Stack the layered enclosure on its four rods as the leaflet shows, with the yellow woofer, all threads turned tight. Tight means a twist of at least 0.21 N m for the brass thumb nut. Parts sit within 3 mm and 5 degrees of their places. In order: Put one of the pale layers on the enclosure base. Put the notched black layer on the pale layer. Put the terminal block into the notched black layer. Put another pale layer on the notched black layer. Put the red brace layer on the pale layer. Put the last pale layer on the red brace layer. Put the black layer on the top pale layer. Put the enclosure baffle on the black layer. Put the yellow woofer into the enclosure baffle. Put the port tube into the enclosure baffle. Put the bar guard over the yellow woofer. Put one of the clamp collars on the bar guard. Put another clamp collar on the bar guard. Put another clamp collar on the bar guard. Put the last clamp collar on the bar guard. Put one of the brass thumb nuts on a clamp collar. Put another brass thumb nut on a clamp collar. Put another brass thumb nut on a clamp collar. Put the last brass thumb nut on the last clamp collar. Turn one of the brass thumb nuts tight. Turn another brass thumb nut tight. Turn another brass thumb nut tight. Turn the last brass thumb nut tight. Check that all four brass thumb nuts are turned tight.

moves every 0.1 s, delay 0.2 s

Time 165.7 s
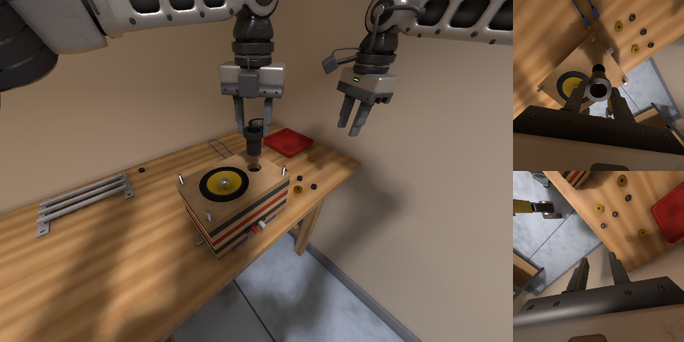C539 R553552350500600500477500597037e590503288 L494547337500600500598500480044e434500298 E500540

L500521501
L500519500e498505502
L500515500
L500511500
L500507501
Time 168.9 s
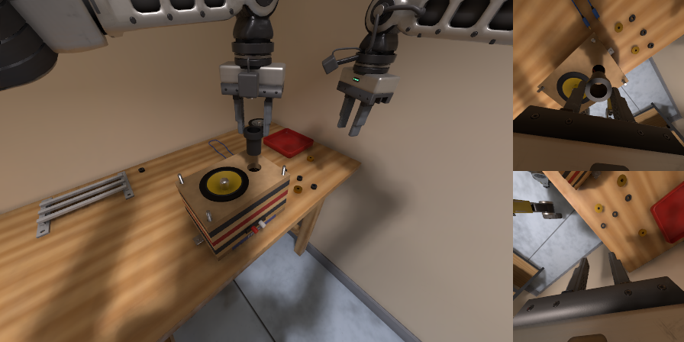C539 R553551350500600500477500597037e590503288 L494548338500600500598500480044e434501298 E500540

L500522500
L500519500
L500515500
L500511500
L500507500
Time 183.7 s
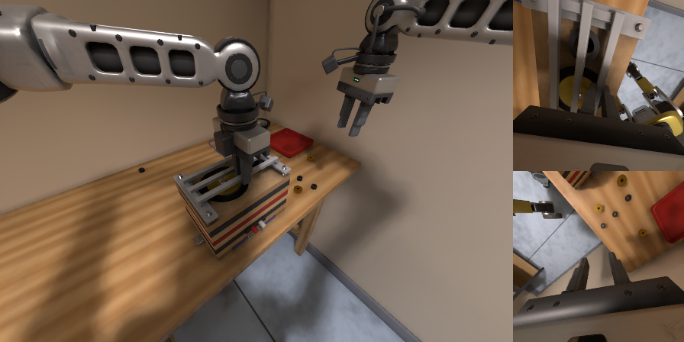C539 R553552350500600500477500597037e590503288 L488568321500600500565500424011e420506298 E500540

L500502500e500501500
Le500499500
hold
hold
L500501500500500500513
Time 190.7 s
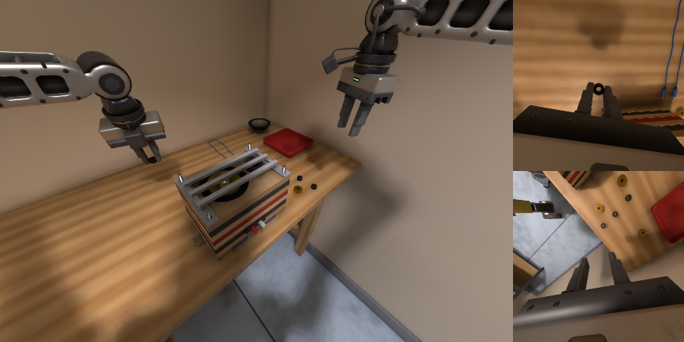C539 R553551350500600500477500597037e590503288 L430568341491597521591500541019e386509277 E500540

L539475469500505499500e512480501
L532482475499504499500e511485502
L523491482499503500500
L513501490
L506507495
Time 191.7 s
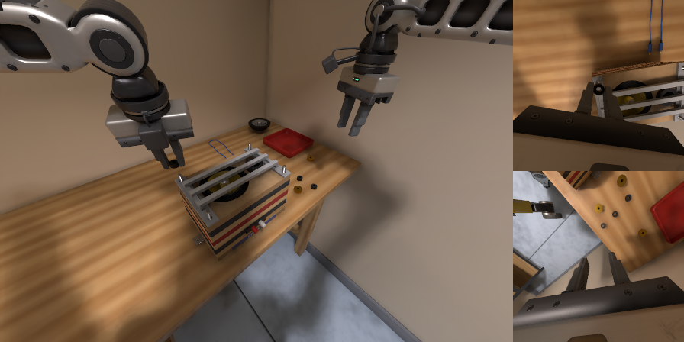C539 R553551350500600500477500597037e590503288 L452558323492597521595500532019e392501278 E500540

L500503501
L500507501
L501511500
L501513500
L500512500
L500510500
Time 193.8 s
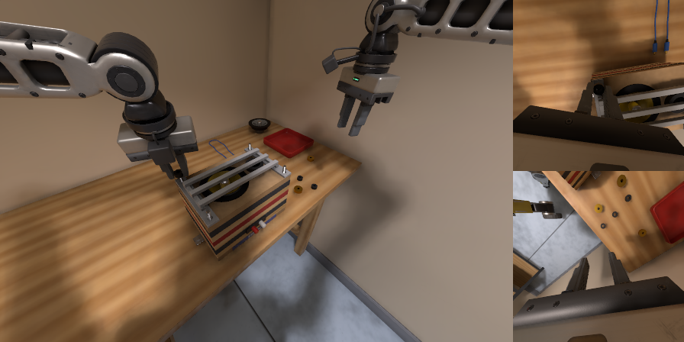C539 R553551350500600500477500597037e590503288 L452565323492597522595501532019e392503280 E500540

L500499502
L499499501
L498499500
L499501498
L501503498e501497499
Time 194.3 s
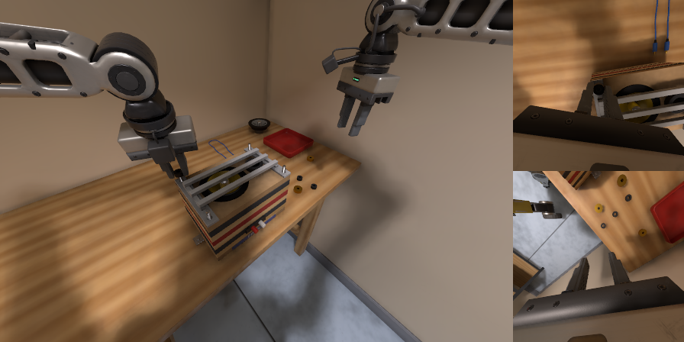C539 R553551350500600500477500597037e590503288 L452565324493597521595500532019e392504280 E500540

L502503499
hold
hold
L500501499
L500503499
L500506500
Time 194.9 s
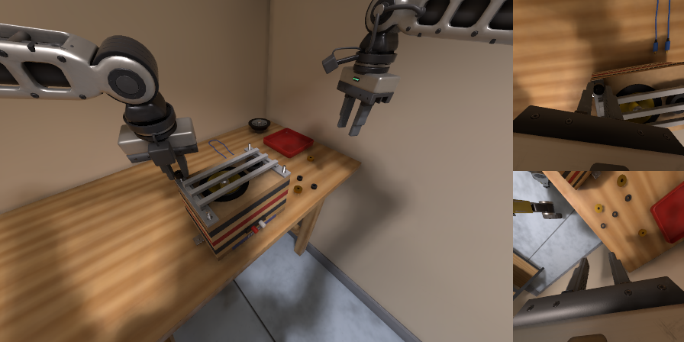C539 R553551350500600500477500597037e590503288 L452566323492597522595500532019e392503280 E500540

L500508500
L500507500
L500504500
L500502500
hold
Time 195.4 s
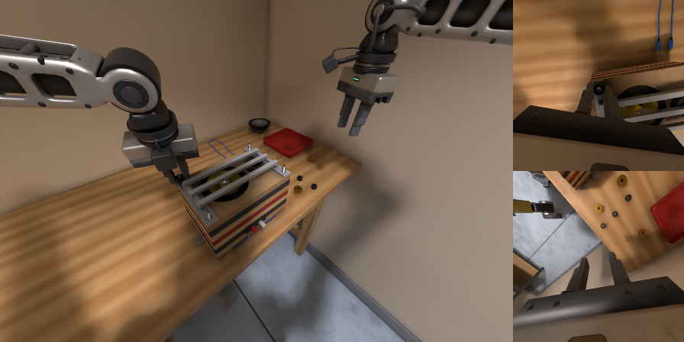C539 R553551350500600500477500597037e590503288 L452569323492597522595500532019e392504280 E500540

hold
L500501500500500500515
hold
hold
hold
hold
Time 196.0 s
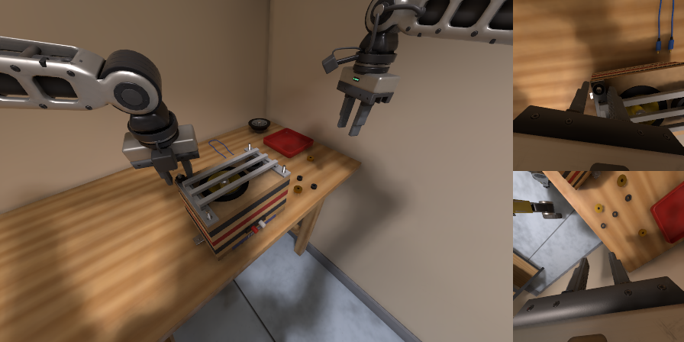C539 R553551350500600500477500597037e590503288 L452569323492597522595500532033e392505281 E500540

hold
R498508501500495500497 L499495502499499499500
R496519503500489500500 L498489505499497499500
R492535506500481500500 L494481512498492497500
R489548508500474500500 L490476520496486496500
R487555509500471500500 L484476531494479495500
R488555509501472500500 L480478538493473494500
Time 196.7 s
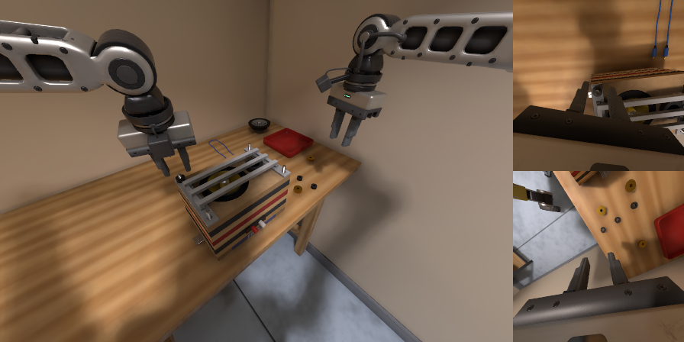C539 R550566352500600500452500588034e589509292 L449561328494598517590498543034e392503280 E500540

R491550507501478500500 L479482540492471494500e515497512
R494542504500485500500 L480485537492473495500e519497515
R497528502500492500500 L485489528494480497500
R499516501 L491493518497488499500
R500506500 L496496508499494499500
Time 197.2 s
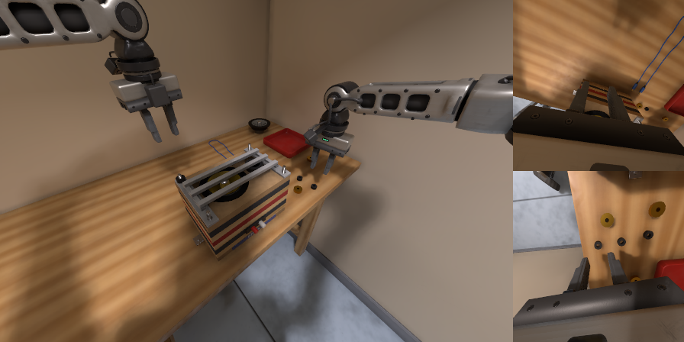C539 R545589355500600499424500565034e586520297 L440553346499600502562499578034e398503285 E500540

L498499502500498500500
hold
hold
R500505499
R500510499
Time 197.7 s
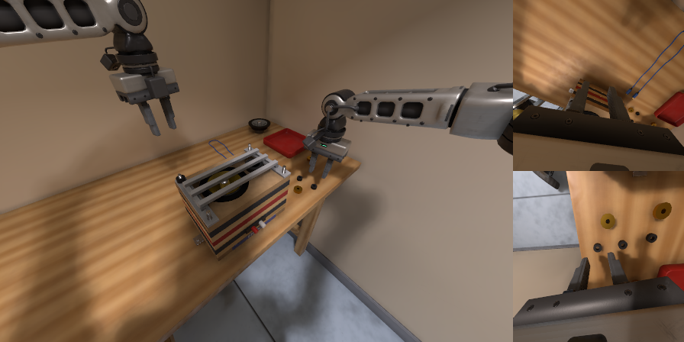C539 R545592355500600500424500565034e586522297 L438552349500600500556500583034e402503288 E500540

R500517499
R500523499
R500525499
R500522499
R500516500
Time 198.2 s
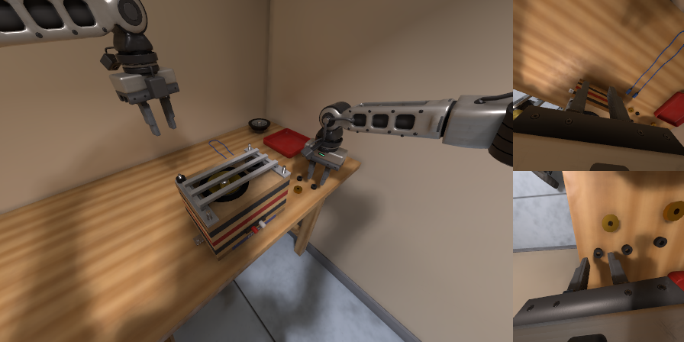C539 R545602354500600500424500565034e586526298 L438552349500600500556500583034e402503288 E500540

R500511500
R500505500
hold
R500500500
R500500500500500500466
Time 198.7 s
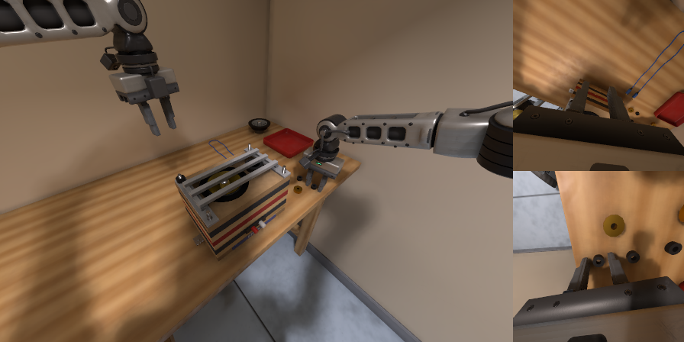C539 R545607354500600500424500565034e585529299 L438552349500600500556500583034e402503288 E500540

hold
hold
hold
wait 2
R499492500500497500500
R498481499500494500500
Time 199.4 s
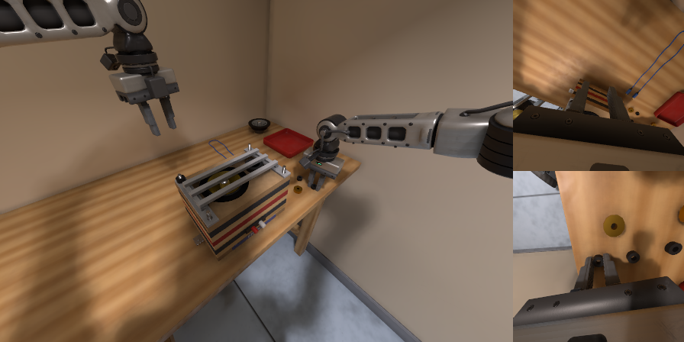C539 R545607354500600500424500565019e585529299 L438552349500600500556500583034e402503288 E500540

R496465498500489500500e502479496
R494452496500484500500
R493444496500482500500
R493441495500481500500
R493440496500480500500
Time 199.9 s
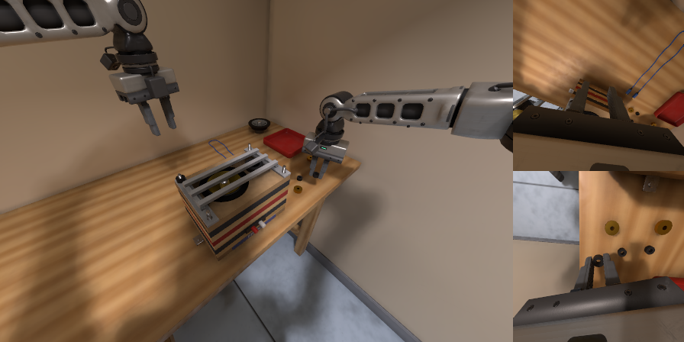C539 R543586353500600500411500545019e586519297 L438551349500600500556500583034e402503288 E500540

R493440496499480500500
R493442496499481500500
R494448496500483500500
R496462497500488500500
R497476498500492500500
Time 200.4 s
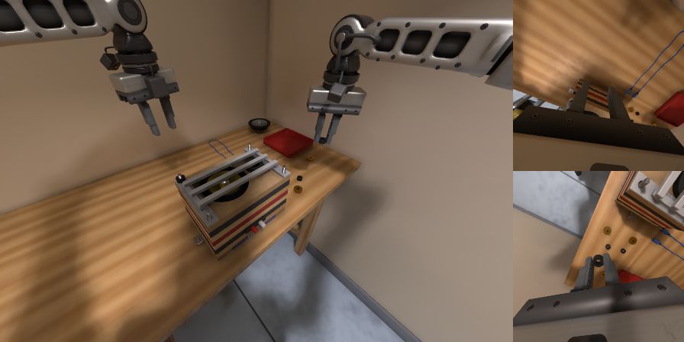C539 R539554351500600500401500511019e584507294 L438551349500600500556500583034e402503288 E500540

R499490500
R500497500
hold
hold
B500500501
B500500509
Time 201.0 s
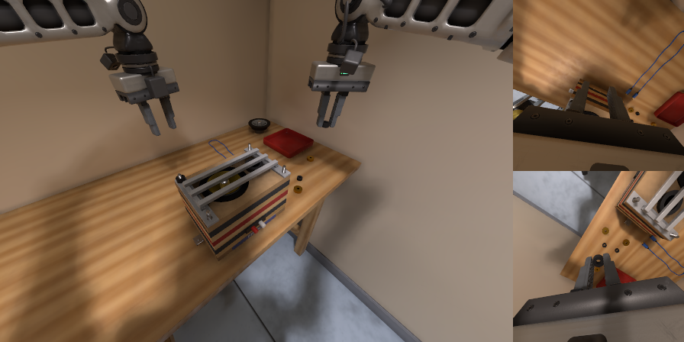C539 R538548350500600500400500504019e582504294 L438551349500600500556500583034e402503288 E500540

B500500525
R498500501 L499500500 B500500542
L498500500 B500500555
R498500500 L498500500 B500500563
B500500566
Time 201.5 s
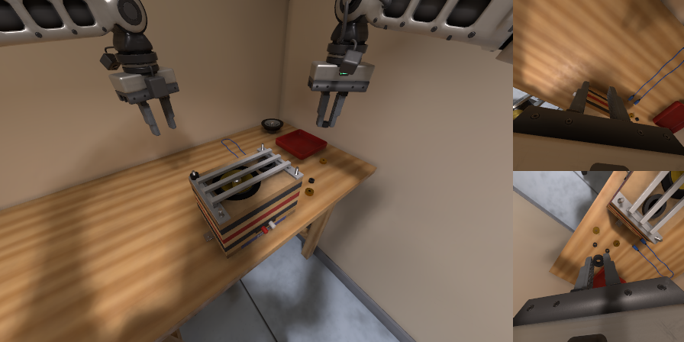C539 R538548350499600500400499504019e582504294 L438551349500600500556500583034e402503288 E500540

B500500564
L500500499 B500500557
B500500545
R501500500 L501500500 B500500530
R502500500 B500500513
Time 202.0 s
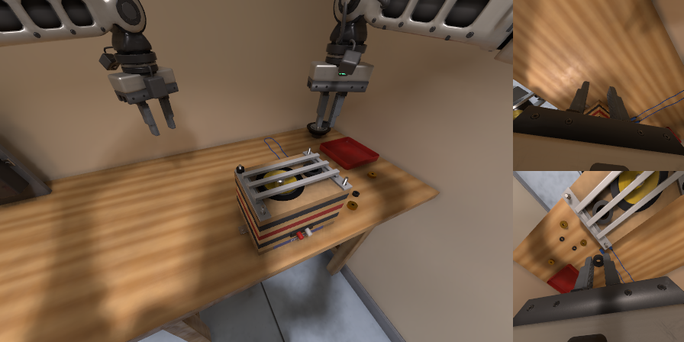C539 R538548350500600500400500504019e582504294 L438551349500600500556500583034e401503287 E500540

L502500501
R502500500
hold
L500500500
hold
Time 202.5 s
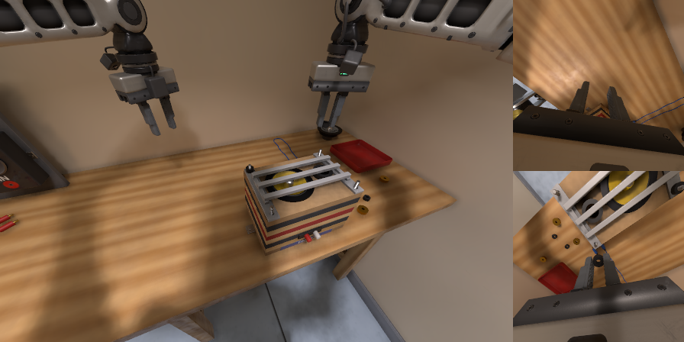C539 R539548350499600500400499504019e582504294 L438551350500600500556500583034e401503288 E500540

hold
R500502500
R501504500
R503509499500501500500
R504513498
R503514498
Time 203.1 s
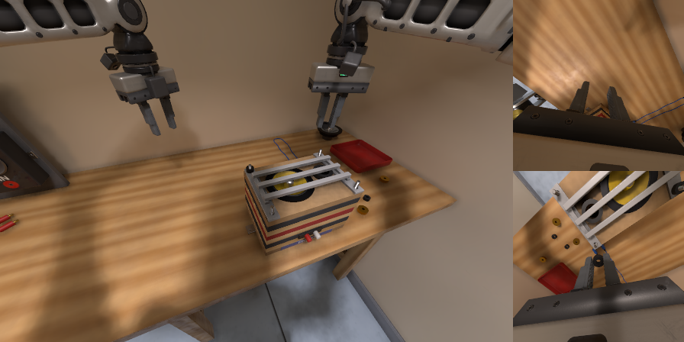C539 R539549350500600500400500504019e583505293 L438551350500600500556500583034e402503288 E500540

R501512499
R500508500
R500504500
R500502500
hold
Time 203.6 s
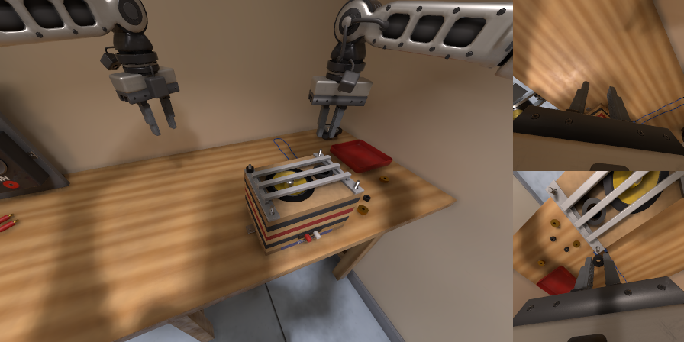C539 R540555349499600500400499505019e585507293 L438551350500600500556500583034e402503288 E500540

hold
hold
R500497500
R500495499500501500500
R499493499
R499493500
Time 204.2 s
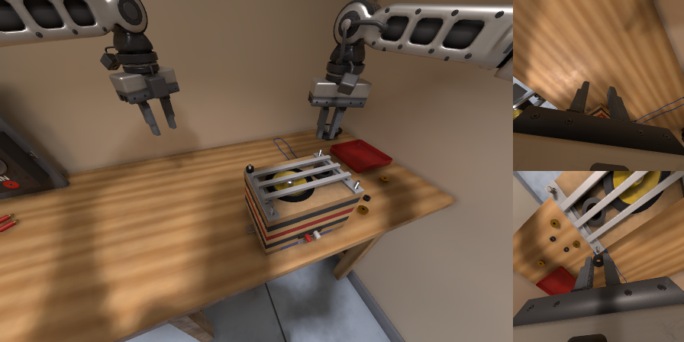C539 R540555349500600500400500505019e585507293 L438551350500600500556500583034e402503288 E500540

R500499500
R500506499
R500508500
R500505501
R500502500
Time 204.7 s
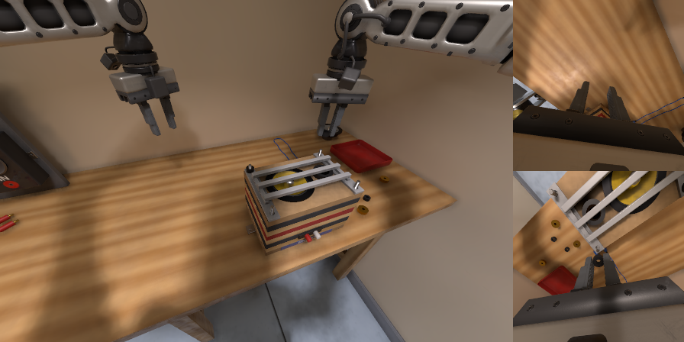C539 R540555349500600500400500505019e585507293 L438551350500600500556500583034e402503288 E500540

hold
hold
hold
R494494503
R486488506
R475479510
